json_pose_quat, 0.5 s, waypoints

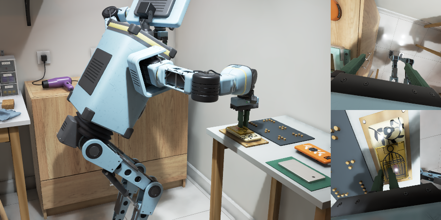R 393 -449 41, 0 0 -100, -100 2 0, 14. L 354 310 243, 0 0 -100, 0 -100 0, 110. Base. Camera -549 -1665 590, 41 86 -31, 90 -43 0
{"right": {"position": [0.393, -0.449, 0.041], "rotation": [0.002, 0.700, -0.715, -0.001], "gripper": 0.014}, "left": {"position": [0.354, 0.310, 0.243], "rotation": [0.000, -1.000, -0.001, 0.000], "gripper": 0.110}, "base": [0.000, 0.000, 0.000]}

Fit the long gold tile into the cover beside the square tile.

{"right": {"position": [0.393, -0.449, 0.043], "rotation": [0.001, 0.703, -0.711, -0.001], "gripper": 0.029}}
